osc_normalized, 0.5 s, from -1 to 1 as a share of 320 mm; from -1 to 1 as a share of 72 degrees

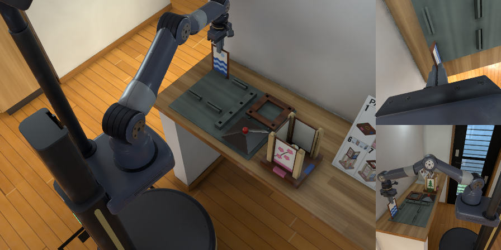R 684 196 158, -5 0 -100, -100 -6 5, 3. Base. Camera -236 -778 1298, 36 52 -78, 73 -67 -11

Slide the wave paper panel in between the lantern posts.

[-0.030, -0.131, 0.181, 0.002, -0.002, 0.076, 1.00, 0.000, 0.000, 0.000]
